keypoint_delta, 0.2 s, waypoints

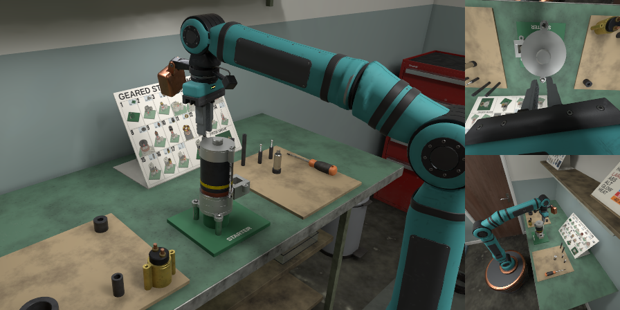R -54 391 955, 1 100 -1, -53 0 -85, 17. Base. Camera 654, 2 44 90, 100 -4 0

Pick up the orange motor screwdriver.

R520479512499499501498499501 B500500500
